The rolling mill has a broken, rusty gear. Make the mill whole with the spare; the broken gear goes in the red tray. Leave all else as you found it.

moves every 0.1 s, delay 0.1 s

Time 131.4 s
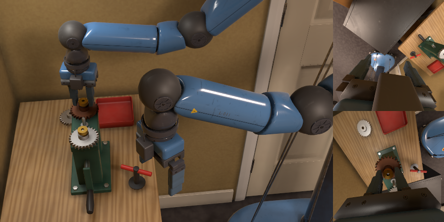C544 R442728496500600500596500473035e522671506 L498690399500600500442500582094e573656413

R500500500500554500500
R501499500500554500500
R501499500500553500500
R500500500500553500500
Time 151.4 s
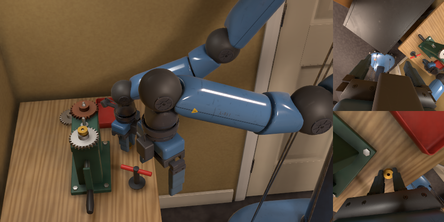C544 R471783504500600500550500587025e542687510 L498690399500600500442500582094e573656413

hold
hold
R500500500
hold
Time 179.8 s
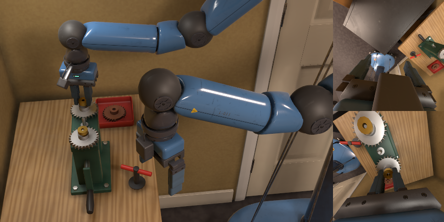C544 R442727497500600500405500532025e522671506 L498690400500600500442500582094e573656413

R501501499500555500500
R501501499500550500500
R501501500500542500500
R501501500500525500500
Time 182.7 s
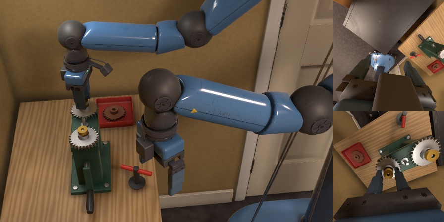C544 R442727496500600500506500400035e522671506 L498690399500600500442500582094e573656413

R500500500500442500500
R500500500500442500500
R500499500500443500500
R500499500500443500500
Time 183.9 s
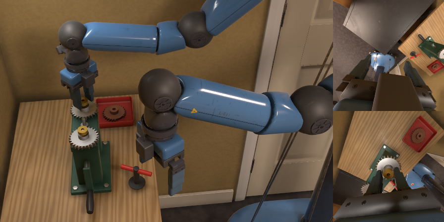C544 R442728496500600500552500585035e522671506 L498690399500600500442500582094e573656413

R500499500
hold
hold
hold
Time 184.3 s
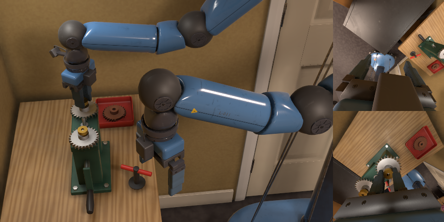C544 R442727496500600500545500589025e522671506 L498690400500600500442500582094e573656413

R501499500500510500500
R501499500500527500500
R501499500500543500500
R501499500500552500500
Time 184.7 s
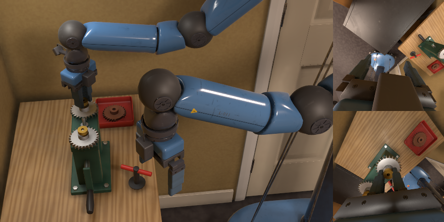C544 R442727496500600500568500573025e522671506 L498690400500600500442500582094e573656413

R501499500500556499500 L501499500
R501499500500557499500
R501499500500558500500
R501499500500558499500
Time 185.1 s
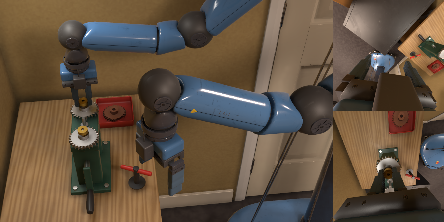C544 R442728496500600500600500497025e522671506 L498690399500600500442500582094e573656413

R501499500500558499500
R502499500500558500500
R502499500500557499500
R502499500500557499500
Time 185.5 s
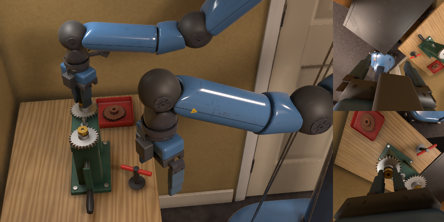C544 R442728496500600500561500421025e522671506 L498690399500600500442500582094e573656413

R502499500500558499500
R502499500500558499500
R502499500500558499500
R502499500500558499500
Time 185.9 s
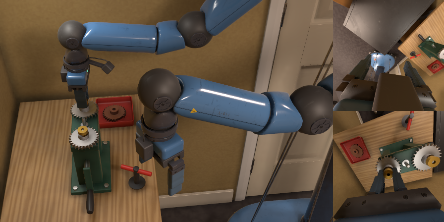C544 R442728496500600500478500402025e522671506 L498690400500600500442500582094e573656413

R502499500500558500500
R502500499500558500500
R502500499499557499500
R502500499499557500500
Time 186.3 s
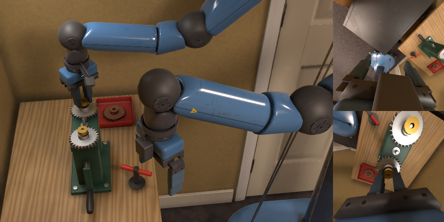C544 R442728497500600500411500455025e522671506 L498690400500600500442500582094e573656413

R502500499500558500500
R501500499500558499500
R501500499500558500500
R501500499500558500500
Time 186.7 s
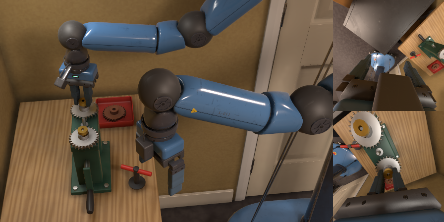C544 R442728497500600500413500550025e522671506 L498690400500600500442500582094e573656413

R501500499500554500500
R501500499500548500500
R501500499500535500500
R501499500500516500500
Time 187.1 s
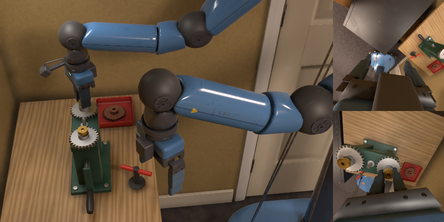C544 R442728496500600500462500592025e522671506 L498690400500600500442500582094e573656413

hold
hold
R501499499500500500510
hold
hold
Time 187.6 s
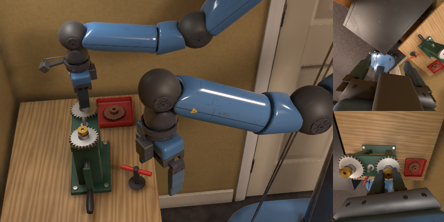C544 R442728496500600500469500595025e522671506 L498690400500600500442500582094e573656413

hold
hold
R500500500
R500500501500497500500
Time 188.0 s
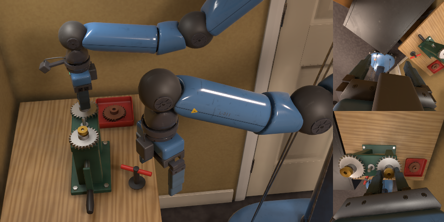C544 R443728496500600500469500595035e522671506 L498690399500600500442500582094e573656413

R500499501499482500500
R500499501499464500500
R500500500500452500500
R500500500500446500500
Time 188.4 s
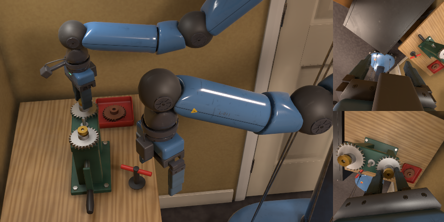C544 R443728496500600500422501562035e522671506 L498690400500600500442500582094e573656413

R500499500500443500500
R500499500500442500500
R501500500500442500500
R501500500500442500500
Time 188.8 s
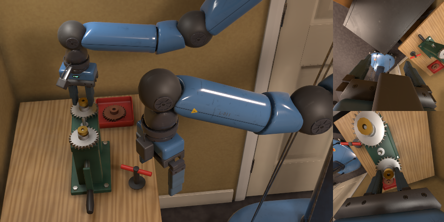C544 R442728496501600500400501490035e522671506 L498690399500600500442500582094e573656413

R500500500500443500500
R500499500499443500500
R500499500499442500500
R501500500500442500500
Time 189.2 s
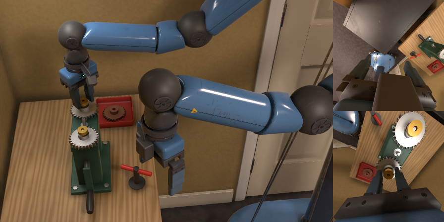C544 R442728496501600500444500417035e521671506 L498690399500600500442500582094e573656413

R501500500500442501500
R500500500500442500500
R500499500500443500500
R500499500500443500500
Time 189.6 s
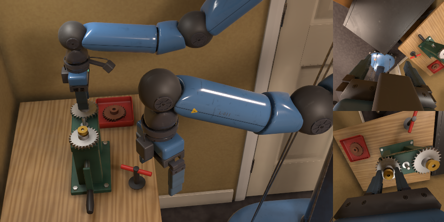C544 R442728496500600500528500404035e522671506 L498690399500600500442500582094e573656413

R501500500500442500500
R500499500500442500500
R500500500500442500500
R500500500500442500500
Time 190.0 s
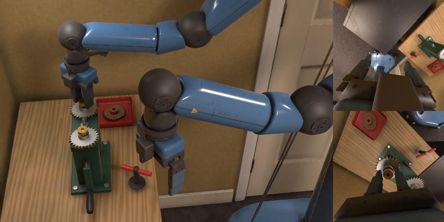C544 R442728496500600500592500461035e522671506 L498690399500600500442500582094e573656413

R501500500499442500500
R501499500499443500500
R500499501500443501500
R500500501500443501500
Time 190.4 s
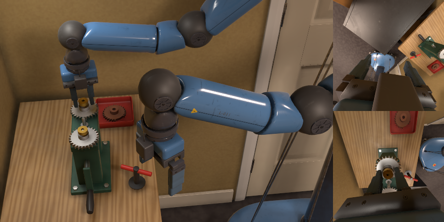C544 R442728496500600500589500545035e522671506 L498690399500600500442500582094e573656413

R500500500500448500500
R500499500500457500465
R500499500500475500500
R501500500500492500500
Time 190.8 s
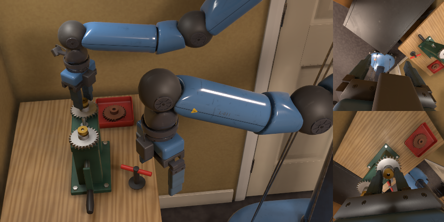C544 R442728496500600500546500589034e522671506 L498690399500600500442500582094e573656413

hold
R501500500500500500500
hold
R501500500500503500500
R501500500500518500500
